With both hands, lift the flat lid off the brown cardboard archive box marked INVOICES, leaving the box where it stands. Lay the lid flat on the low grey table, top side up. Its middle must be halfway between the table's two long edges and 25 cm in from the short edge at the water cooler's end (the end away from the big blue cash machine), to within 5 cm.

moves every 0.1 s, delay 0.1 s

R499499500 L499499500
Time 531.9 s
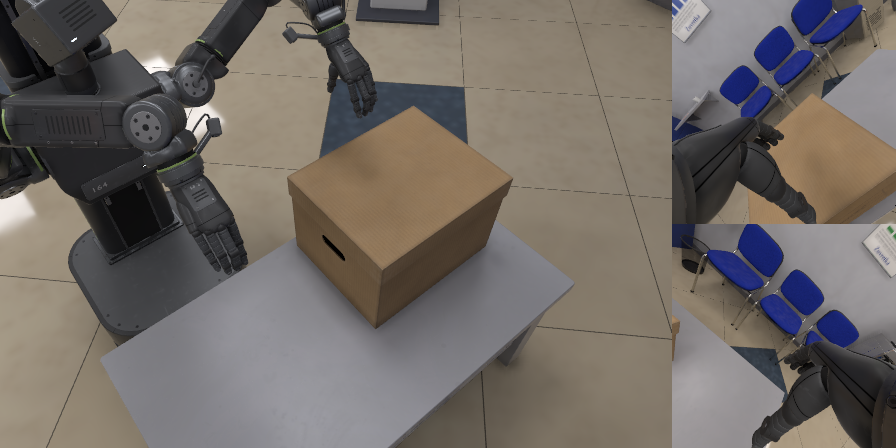C552 R456663373500600500562500422081t513490603i518589604m503590605r489590602l476588586e366627398 L504674470500600500438500578080t513510603i518411604m503410605r489410602l476412586e460653553

R499497500 L499497500
R499491500e501492500 L499490500e501491500
R498482500e500482500 L499481500e500482500
R498472500e500474500 L498472500e500474500
R498466500e501473501 L498466501e500471499
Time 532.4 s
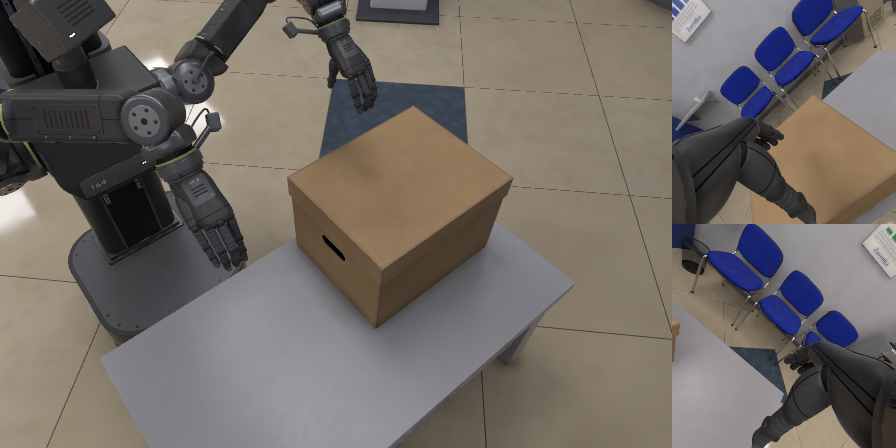C552 R456660373500600500562500422081t513490603i518589604m503590605r489590602l476588586e366625398 L504671470500600500438500578080t513510603i518411604m503410605r489410602l476412586e460650553

R499467500e502474501 L498467500e500471499
R499471501e501474500 L499471500e501473499
R499472501e501474500 L499472500e501473499
R499473500e501474500 L499473500e501474500
R498476500e500474500 L499475500e500475500
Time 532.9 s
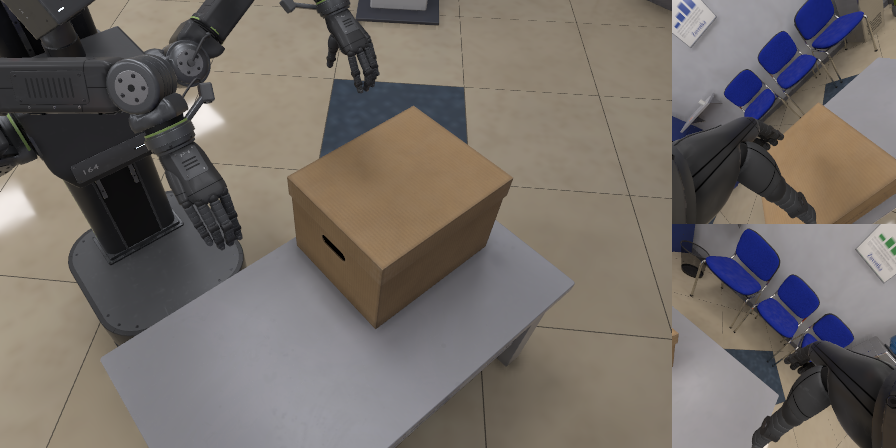C552 R456647373500600500562500422081t513490603i518589604m503590605r489590602l476588586e366614398 L504658470500600500438500578080t513510603i518411604m503410605r489410602l476412586e460638552

R498483500e500477499 L499482500e501479501
hold
hold
R499499500
hold
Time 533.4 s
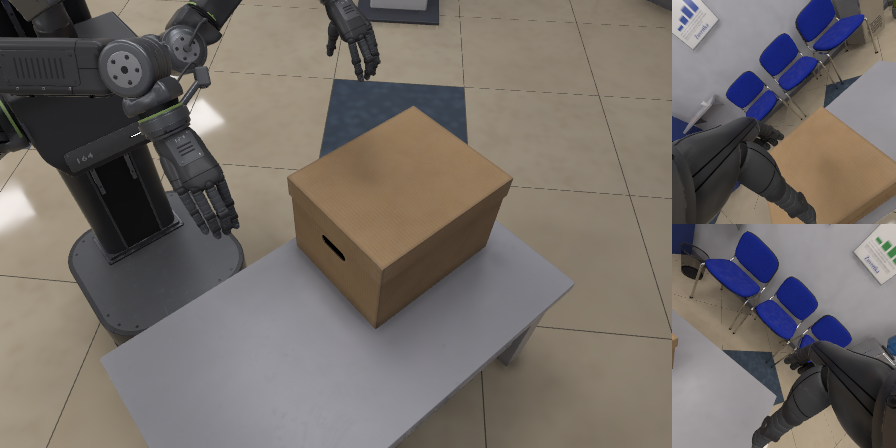C552 R456642373500600500562500422081t513490603i518589604m503590605r489590602l476588586e366605398 L504653470500600500438500578080t513510603i518411604m503410605r489410602l476412586e460631553

hold
R501504504501500498500 L505506504497497501500
R503511509502500496500e498502495 L513514508495493503500
R507520516503500493500e497506489 L524524513491488506500
R510526520503501491500e498509484 L532529516490485507500
R511529523504501490500 L536532517489483508500
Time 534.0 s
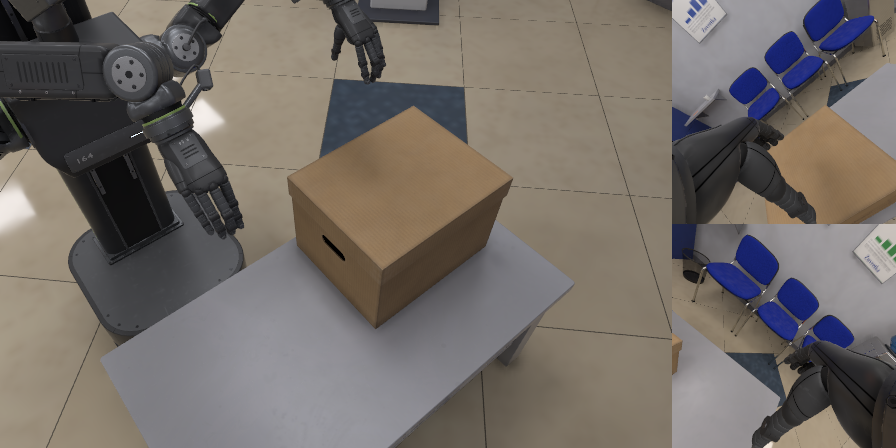C552 R458645375503600502562499422081t513490603i518589604m503590605r489590602l476588586e365606396 L508656472497600495433502574080t513510603i518411604m503410605r489410602l476412586e460634555

R512530524505501490500 L537533516489483509500
R512530525505500490500 L537532515490482510500
R512531525505500490500e506510492 L537531513491482510500
R512532524506500491500 L536529511492481511500
R512532524506500491500 L536528509492482511500
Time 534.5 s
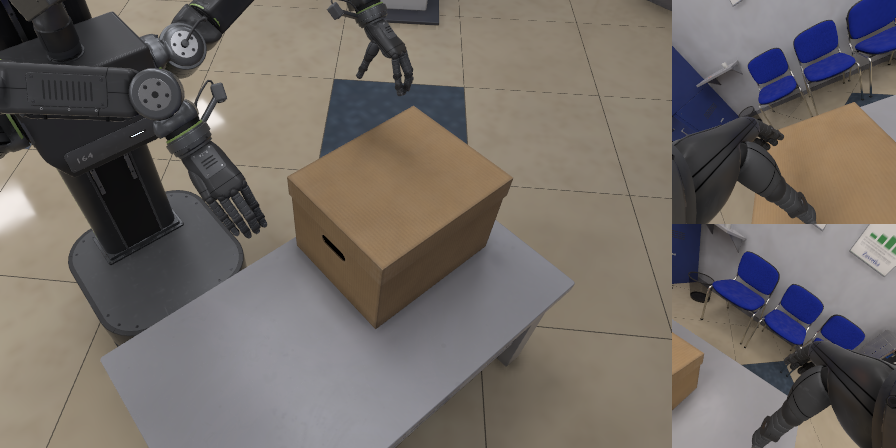C552 R464657385518598507561495421081t513490603i518589604m503590605r489590602l476588586e366608393 L524670477486596477417501555080t513510603i518411604m503410605r489410602l476412586e462640556

R512532524506500491500 L536527507493481511500
R512531525506500491500e513513495 L535526507494481511500
R512532525506500492500e515515494 L534525505495481511500
R512532524507500492500e517517494 L534523503495481511500
R512533525507500492500e518520493 L534522501496481512500
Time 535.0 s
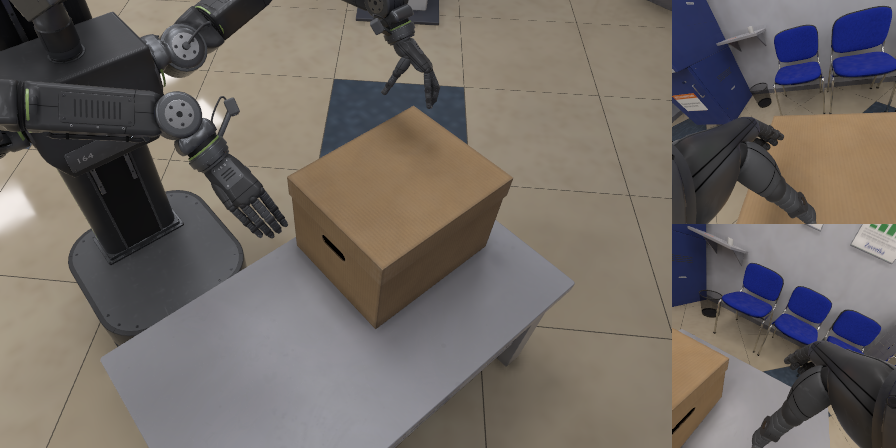C552 R470671396530594515560494420081t513490603i518589604m503590605r489590602l476588586e370613391 L539682480478590463406490531080t513510603i518411604m503410605r489410602l476412586e469646552

R512532525507500492500e519523493 L534521501497480512500
R512533526507500492500 L533520499498480512500
R513533525507500492500 L532520499499479511500
R513533526507500493500e522531494 L531520499499479512500e526559461
R513533526507500493500e522541488 L531519498500478512500e524546456
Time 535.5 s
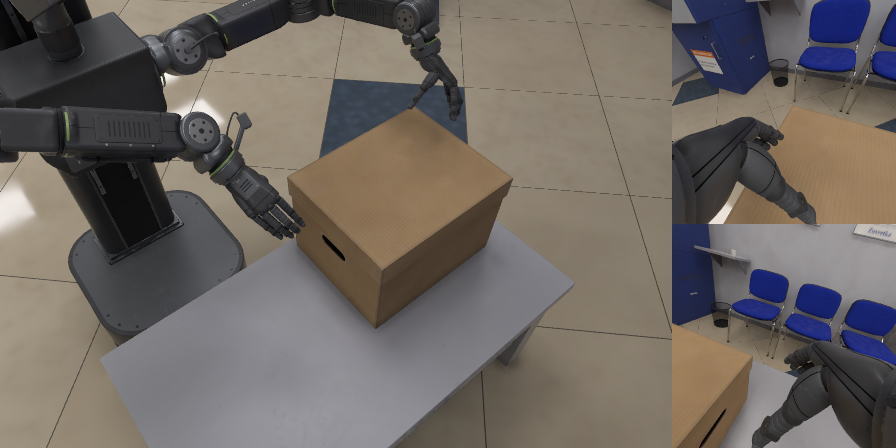C552 R476685406540588524559495419081t513490603i518589604m503590605r489590602l476588586e378622389 L554690479474584452404473506080t513510603i518411604m503410605r489410602l476412586e480662543

R512533525508501493500e521551484 L529517494501478512500e522525454
R512533524508501493500e520556486 L528515491502478511500e520505455
R511531523508501494500e518556490 L526512492503480510500e516492458
R510528522507500495500e515551494 L523510494503481508500e515487462
R508522517506500496500e511542497 L519506496503485506500e511487465
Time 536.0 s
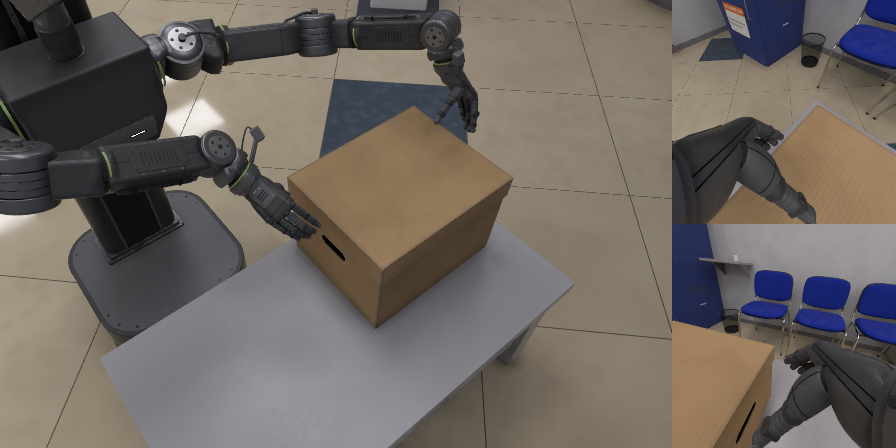C552 R482699417548581533558499419081t513490603i518589604m503590605r489590602l476588586e386641383 L566698477475580445413457477080t513510603i518411604m503410605r489410602l476412586e488672525

R506516513504500497500e508532499 L513504497503488504500e509490472
R503509508 L507501498502492502500e505492483
R501504504501500499500 Le502496492
L500499500
R499499500
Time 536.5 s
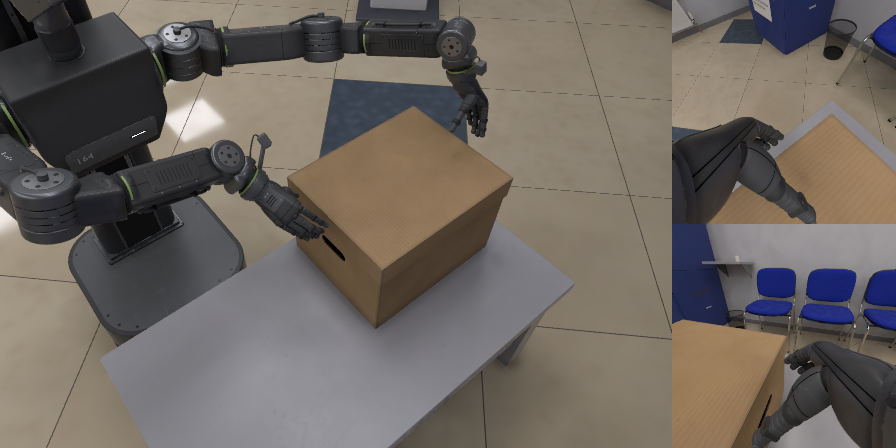C552 R485706423551577538558501419081t513490603i518589604m503590605r489590602l476588586e390654383 L572701476479580444421452462080t513510603i518411604m503410605r489410602l476412586e491668515

hold
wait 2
L498498501
R498498500 L497497501
hold
L497498500
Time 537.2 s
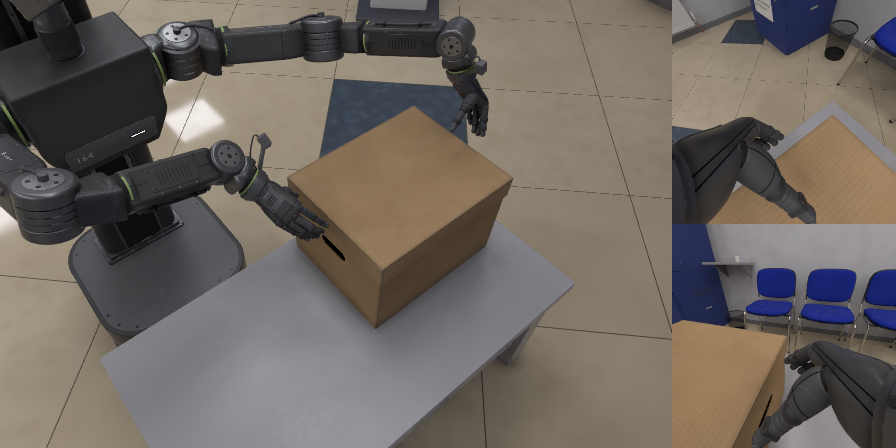C552 R485706423551577538558501419081t513490603i518589604m503590605r489590602l476588586e390654383 L572700476479580444421452461080t513510603i518411604m503410605r489410602l476412586e491668515

hold
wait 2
R501508501e502513500 L499507501
R504518503e505529501 L501517501
R508532505e508546503 L501528500
R511539508e508555508 L500532498
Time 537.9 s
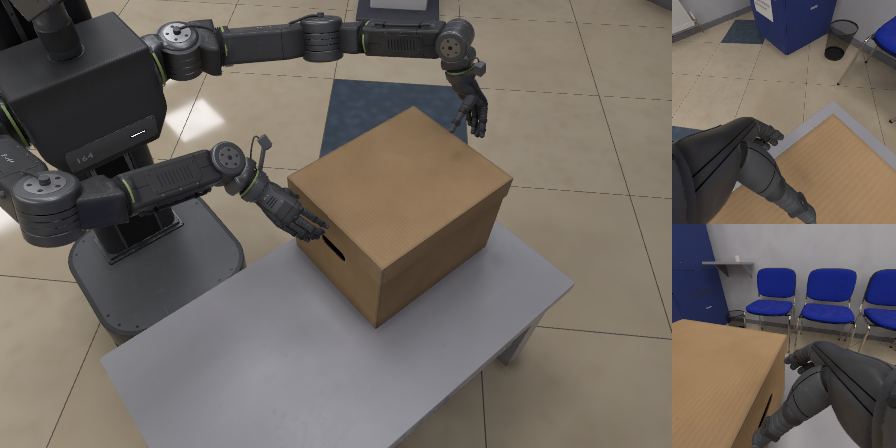C552 R486708423551577538558501419081t513490603i518589604m503590605r489590602l476588586e390657382 L572702476479580444421452461080t513510603i518411604m503410605r489410602l476412586e491669516

R511535509e509551512 L495527496
R510524509e506541512 L491518494
R509512509e507528513 L487509493
R508505507e504519510 L487504493
R506501505e505512509 L489500494
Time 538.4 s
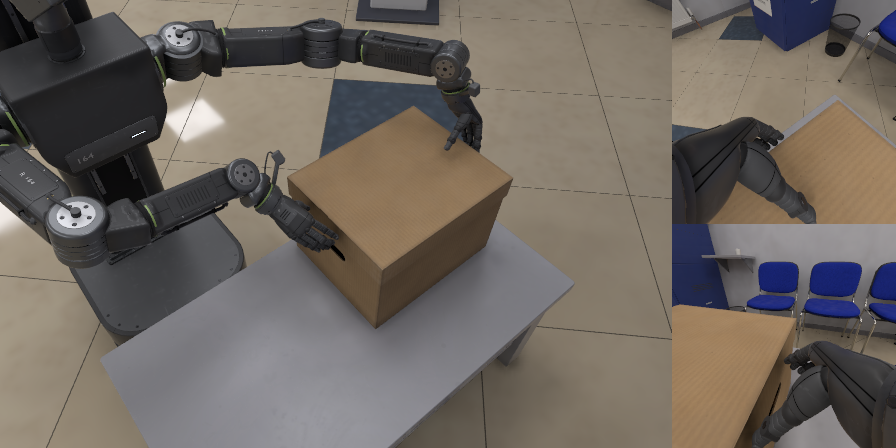C552 R491721426551577538558501419081t513490603i518589604m503590605r489590602l476588586e393675386 L571713474479580444421452461080t513510603i518411604m503410605r489410602l476412586e490673518

R504498503e502511506 L492498496
R503494503e501509504 L495494497
R502488502t504501501e501505503 L496488497i499505502m499506501r500503501
R501476502t506501501 L497476497i499507503m499507502r500504501
R500466502t508501501 L496465497i499508503m499508502r500505502
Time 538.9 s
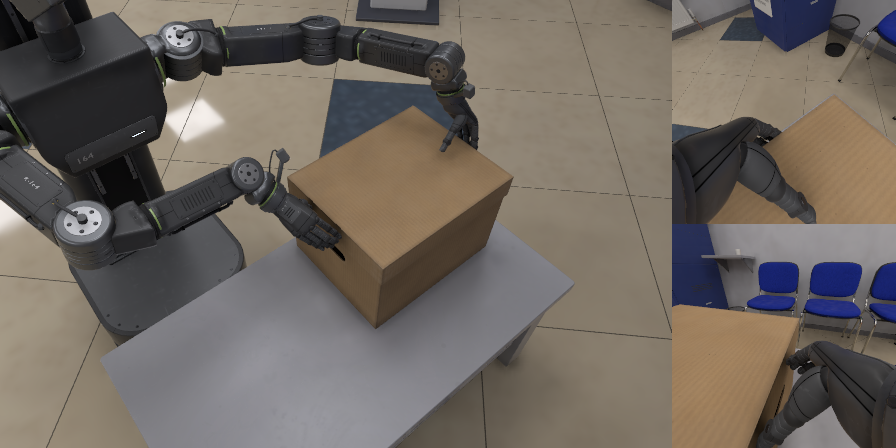C552 R493720427551578537558501418081t507489602i515589604m503590605r489590602l476588586e393679388 L569712473480580444421453461080t513510603i518406602m504405604r490407601l476412586e490672521

R500458502t509502501i504500500 L496458498i499509503m500509502e504485493
R501456502t510502501e504471499 L496456498m500510502r500506502e503478493
R501460503t511502501i505501500e504479501 L497460497i500510503m500511502e502474493
R501467503t512503502e503478502 L496467497i500510504r500506501e500475495
R500479503t513503502i506500500 L496479498i499511504m499512502r500506501e501483496
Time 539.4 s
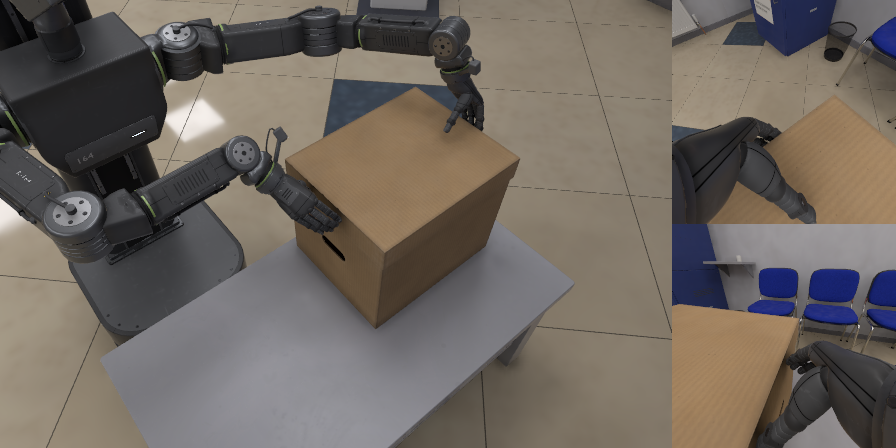C552 R492704427551578537558501418081t508488602i515589604m503590605r489590602l476588586e394671386 L569697473480581444421453461080t513510603i518407603m504406604r489408602l476412586e490665520

R501488503t514503502 L496489498r500507502
Rt514504502i506500500 Li499512504m499513502
Rt514504502i507501500 Li499512504
Rt515505502 Lm500513502
Ri507500500 L495498496i499512504
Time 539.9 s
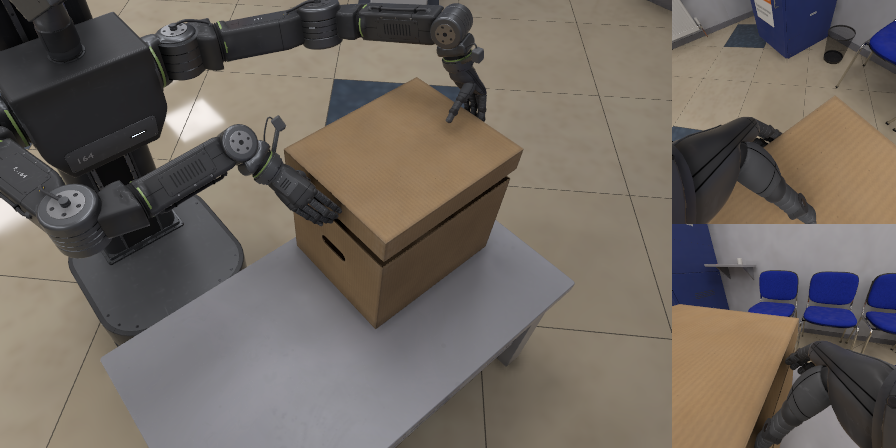C552 R492699427551578537558501419081t510488603i516589604m503590605r489590602l476588586e394667386 L569692473481581444421454461080t513510603i518409603m503408605r489409602l476412586e490661520

R499499500t515505502i507500500 L492498493i499513504m500513502
R495499494t516505502 L488499487m499514502r500506501
R488499485i507499500 L481499477
R480499475t517505502i507498501 L474499467i499514504
R473499465500500500500i507496501 L466498456m500514502r500506502
R467499456i506495502 L460499447e500500498
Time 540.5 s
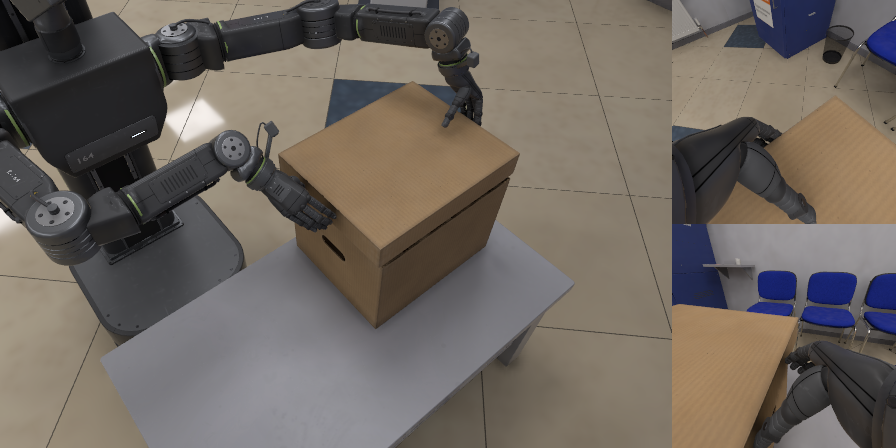C552 R488699422551577537558501419081t511488603i517589603m503590605r489590602l476588586e389667381 L566692469481581444421454460080t513510603i518409604m503409605r489410602l476412586e490661521

R464498450499500501500t516507502i506494502 L456499441i499514504m500514502e503497491
R462498447499500502500i506493502 L454499437499501501500m499515502e504495486
R462499446498501503500t515509502i505493502 L453499436e504494482
R462499446498501503500i505492502 L453500435500501501500i499514504r500505501e505491475
R462499447498500504500t514511502i505492502 L453499436e506489469
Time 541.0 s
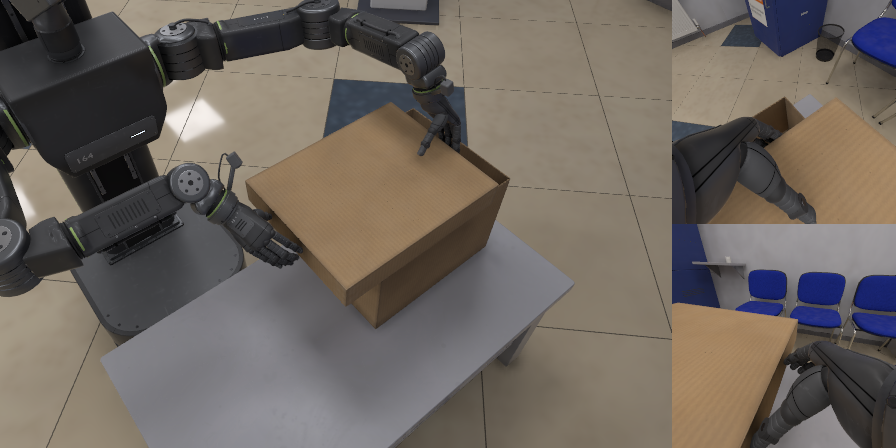C552 R472699400550579536557501418081t513486602i518587605m503590605r489590602l476588586e370666366 L550692447482581445420455460080t513510603i518410604m503410605r489411602l476412586e490660519

R462498447498500504500t515512503i505492502 L453499435500501501500i499514504e505486465
R461498447497500504500t515513503i505491502 L452499436e503480463
R461498447497500504500t515514503 L451500436499501500500m500515502e501475459
R460498448497500504500i505490502 L450499437500501500500i499515504e498471455
R459498449497500504500t515515504i505489502 L449498438r500504501e494467452
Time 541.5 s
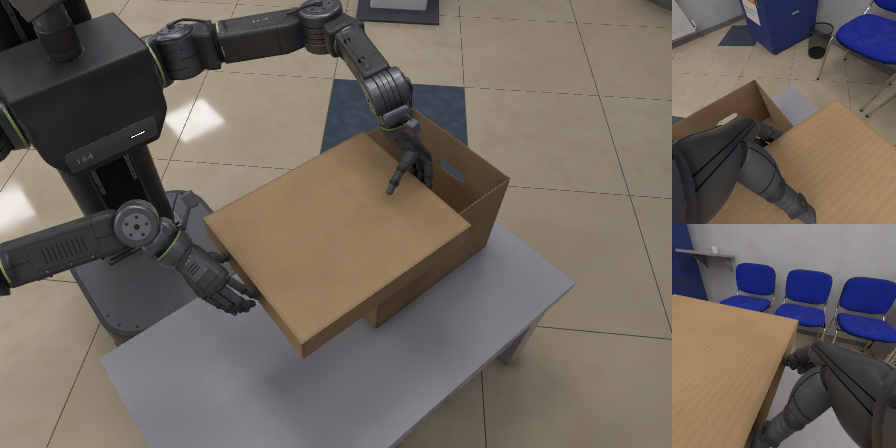C552 R455699376545583532557501418081t513486602i517586605m503590605r489590602l476588586e349664359 L533692422483582446420456459080t513511603i518410604m503410605r489411602l476412586e492654506

R458498450497500504500 L449498439500501500500m500515501e490466448
R458499451498500504500t514514503 L448499440e487471446
R458501451498500504500 L448501440e483475444
R458506452498500503500 L448506442499501500500e482484443
R460516457497500503500i506493502 L450517446r500503501e483494445
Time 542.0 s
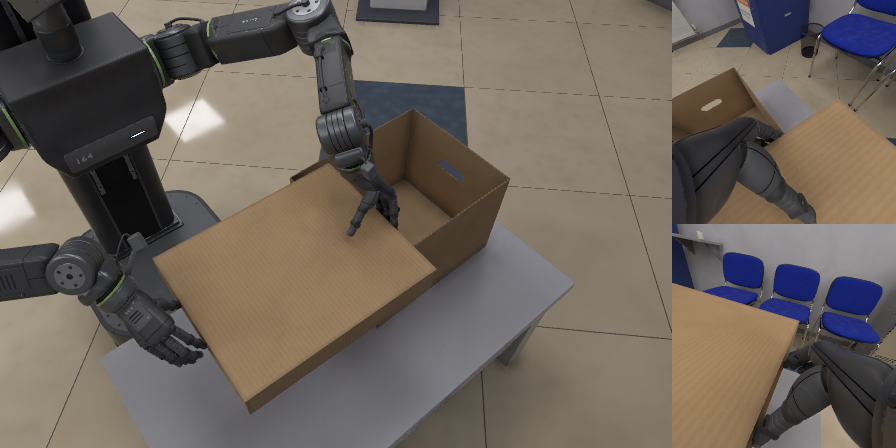C552 R436699353540587528556502417081t513492604i517582606m503590605r489590602l476588586e329662357 L514693398484583447419458459080t513511603i518411604m504410605r489411602l476412586e488641486

R463530463t514509502 L453531453500501500500m499515501
R469545472498500502500t514508502 L459546462
R477556481498500502500t513507501i507494501 L466557472m499514501
R484563490t513507501i507495501 L474564481r500502501
R490567498499500501500t513506501i507496500 L480568489
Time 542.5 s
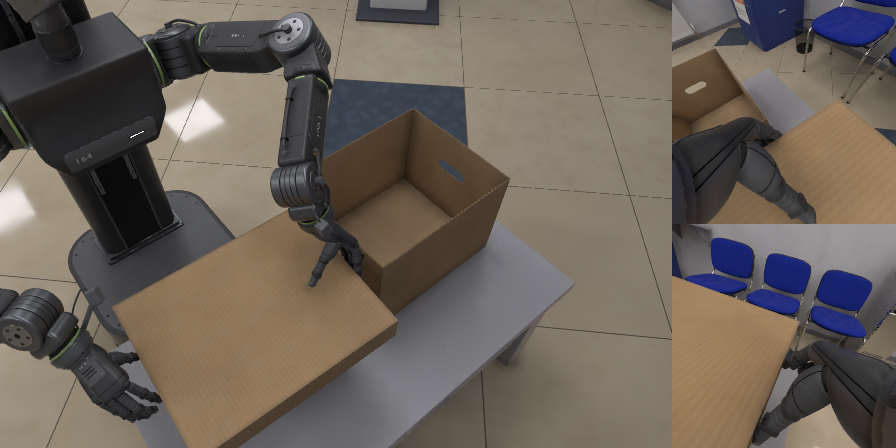C552 R419713336536590525555501417080t514492604i517580607m503590605r489590602l476588586e316667359 L498706381486584448418460458080t513511603i518412604m503411605r489411602l476412586e482643467

R495569504i507497500 L484569495
R498570508500499500500t512506501 L487570499i500513503
R500570510t512505501 L489570500r500502500
R501569510i507496501 L490571501499500501500m500513501r500501500
R503565509t511504501 L491567500
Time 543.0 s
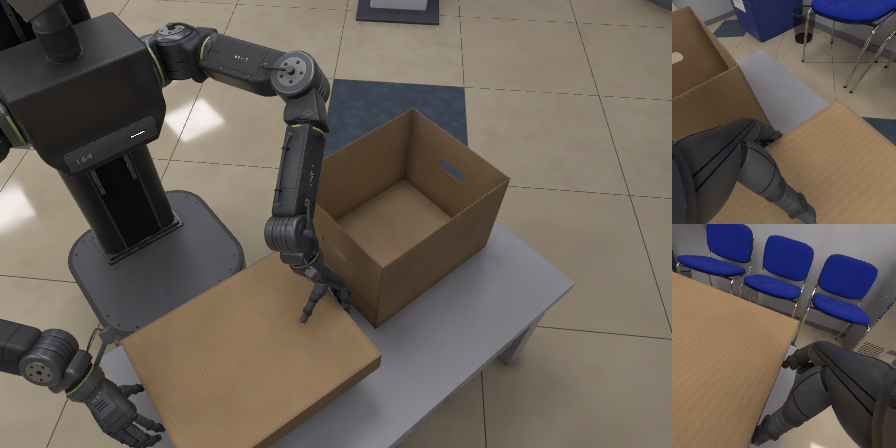C552 R414742335534591524555502417081t514492604i517581606m503590605r489590602l476588586e317679360 L494735379485584448418460458080t513511603i518412605m503412605r489411603l476412586e482659461

R504558508i507495501 L492559499i499512503e492547490
R505547507i507496501 L493548498i499511503m500511501e493544496
R505536507t510504501i507497501e516520504 L493537497e493535496
R506525506t509503501 L494527497498501501500r500499500
R506517505 L494517496i499510502m499511501
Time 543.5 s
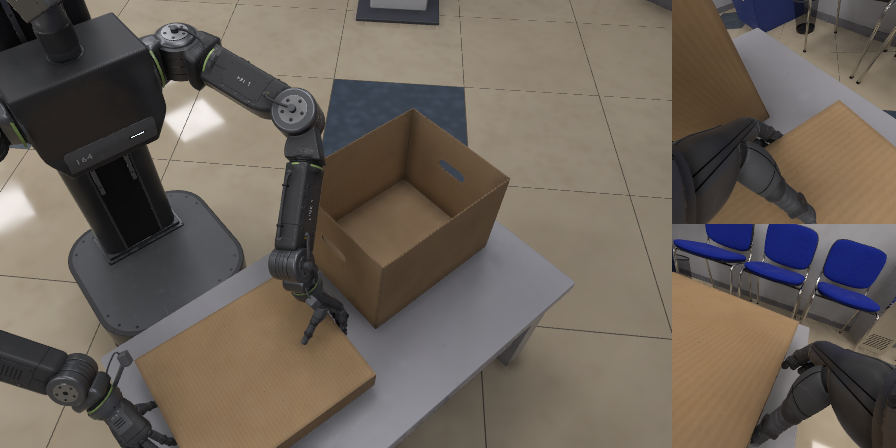C552 R413766336534591524555502416081t515491604i518580606m503590605r489590602l476588586e322691363 L493760380486585449419460458080t513511603i518412605m504412605r489411603l476412586e480676458

R506509505i506498500 L494510496
Rt509501500i506498500 L495504496m499511501
R505503506t508502500i506499500 Lm500510502
Rt507502500
Rt507502500
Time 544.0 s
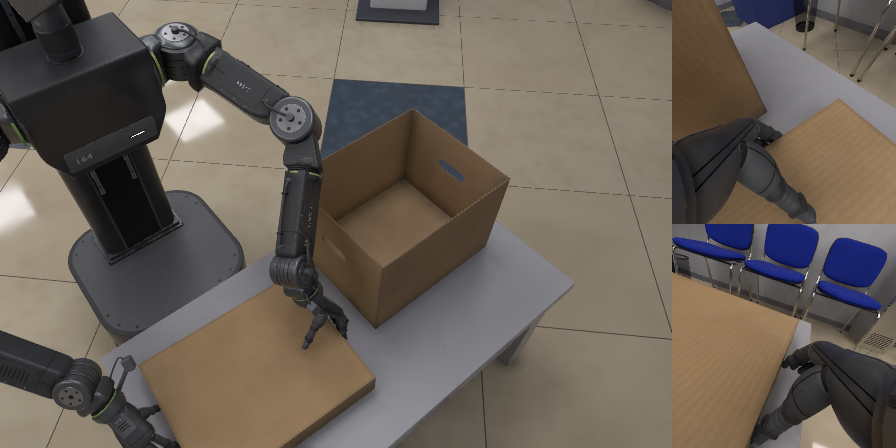C552 R414770335535591524555501416081t515491604i518581606m503590605r489590602l476588586e323693363 L493764380486584448418460458080t513511603i517412604m503411605r489410602l476412586e479680458

Rt507501500i505498500 Li500510502
R506502506t508501500 Li500509502
Lm500509501
Li499508502
Rt506501500i504498501
Ri504497501 Li499507502
Li500507501
Li500506501m499508500
Ri504497501 Li500506501
Rt507502500 Li500505501
Rt506503500
Li500505501
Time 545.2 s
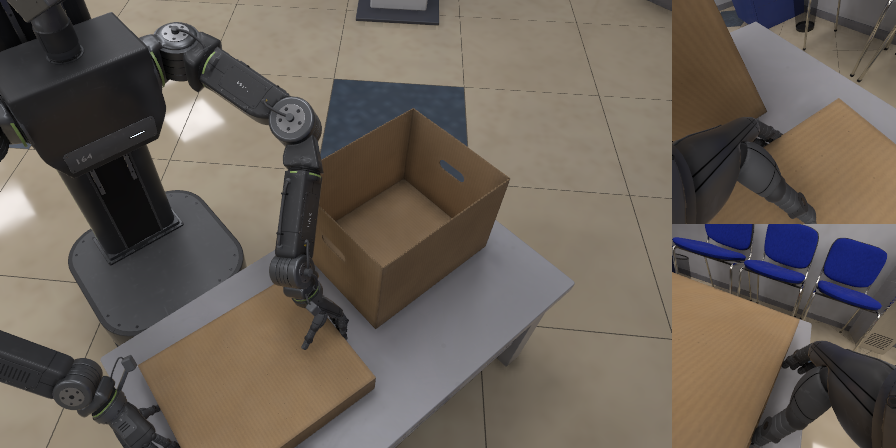C552 R414771336535591524555501416081t514490603i517581606m503590605r489590602l476588586e323693363 L493764380486584448418460458080t513511603i518411604m503411605r489410602l476412586e479680457

Rt504503500
Rt505502500 L495500496i500505501
Rt500503500i505498500 Li500505501
Rt503502500 Li500504501m500508502r500500499
Rt502503501
Lm500509502
R503501504t500502501i505497501 L496500497i500504501
R498501501t504502500i505496501 L502500500r500501501
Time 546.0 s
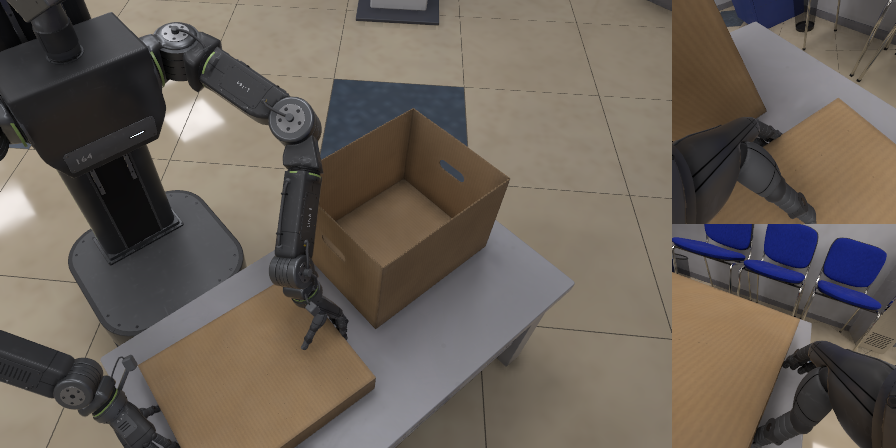C552 R414771336535591523554501416081t513491602i517581606m503590605r489590602l476588586e323694363 L492764380486584448418460458080t513510603i518410604m503410605r489409601l476412586e479680457

R492501497 L507500504
R488499494t503501500 L508499505
R488494493t497498501 L505495504i500500499
R489484495t495497501i499505500 L500484505i500495499m499500500
R490471498t497497500i497510498 L495471508m500494499e509479509
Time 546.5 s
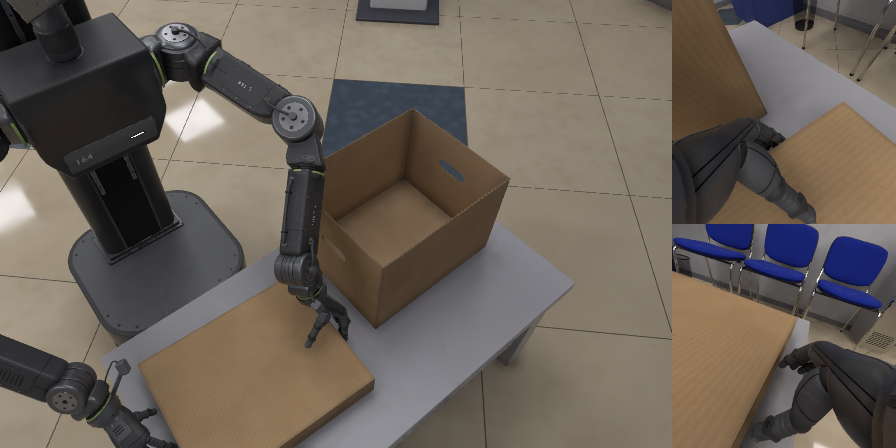C552 R411771334535591524555501417078t515493603i522578607m503590605r489590602l476588586e322692363 L494764381485584448419459459080t513510603i518417606m503418607r489410602l476412586e480680459

R490456506t500498500i496510498 L490455513m500492499
R490444512 L484444517i500498499
R489440518 L481440519
R490444520e481483501 L481443518e511465521
R491455519e478481503 L485455515
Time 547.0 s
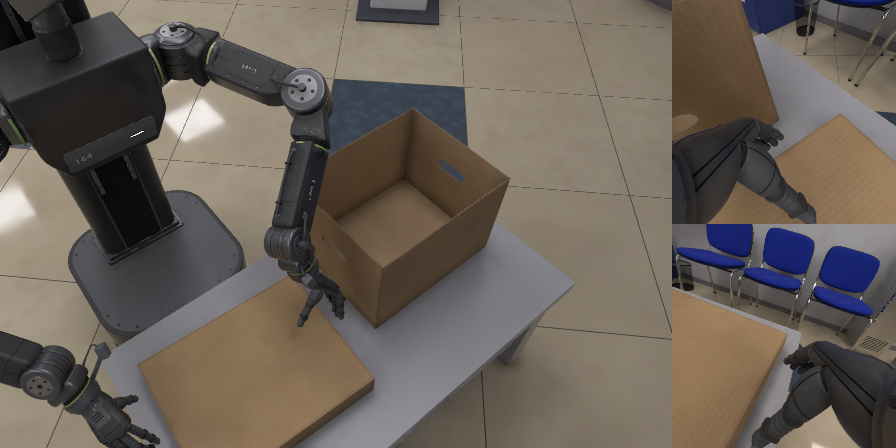C552 R407753336535591524555501417081t513489603i518588605m503590605r489590602l476588586e312682362 L490747386485583447418459459080t513511603i518411604m503411606r489410602l476412586e486668467

R494468515e486485502 L489468511
R496482509 L494482507
R499492505 L497491503
hold
R500499501
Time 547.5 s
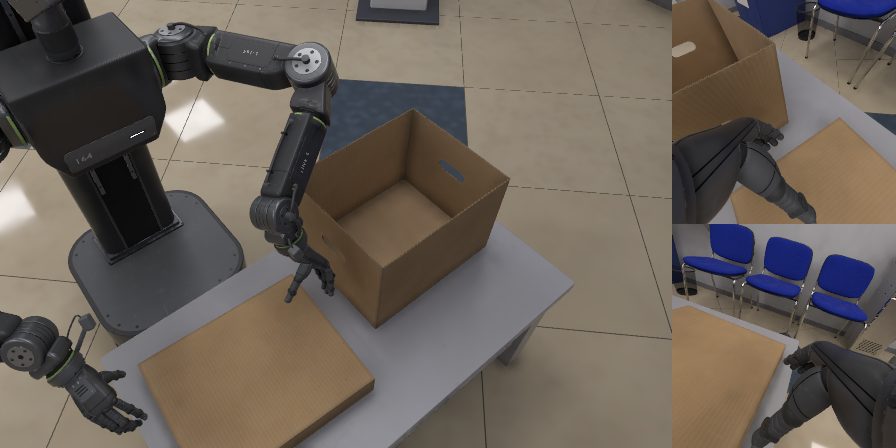C552 R404740341535591524556501417081t513489603i518588605m503590605r489590602l476588586e306676363 L486734391485584447419459459080t513511603i518411604m503411606r489410602l476412586e488659472

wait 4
L501500501
R501500502
hold
L501500501
hold
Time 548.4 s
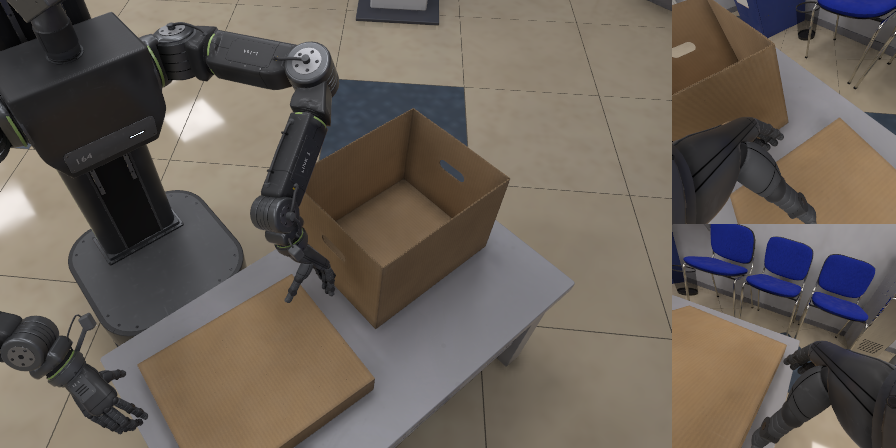C552 R404740342535590525556501417081t513489603i518588605m503590605r489590602l476588586e306676363 L486734391484584447419459459080t513511603i518411604m503411606r489410602l476412586e488659472

hold
hold
hold
hold
hold
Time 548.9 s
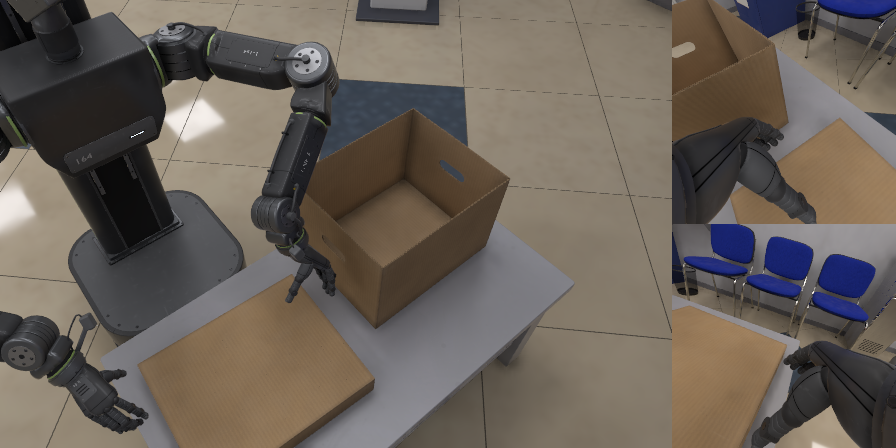C552 R405741342535590525556501417081t513489603i518588605m503590605r489590602l476588586e306676363 L486734391484584447419459459080t513511603i518411604m503411606r489410602l476412586e488659472

hold
hold
hold
hold
hold
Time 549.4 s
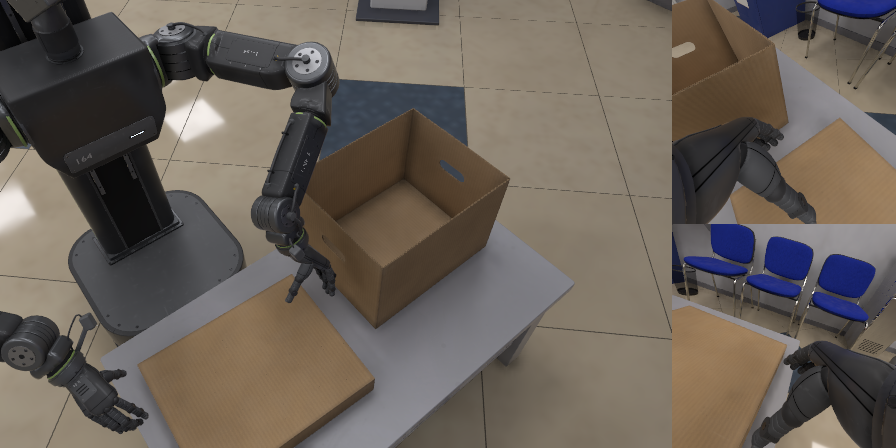C552 R405741342535590525556501417081t513489603i518588605m503590605r489590602l476588586e306676363 L486734391484584447419459459080t513511603i518411604m503411606r489410602l476412586e488659472

done
